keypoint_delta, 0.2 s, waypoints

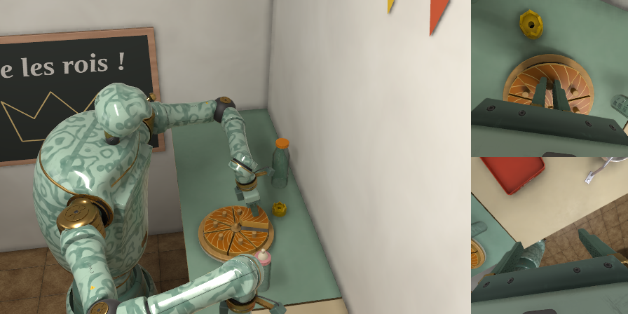R 19 1042 680, 0 100 0, -15 0 -99, 110. L 73 1205 1258, 21 98 3, 21 -1 -98, 14. Base. Camera 1293, 0 61 79, 100 -1 0

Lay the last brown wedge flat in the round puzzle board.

R500500500 L500519500498500513504500486 B500500500
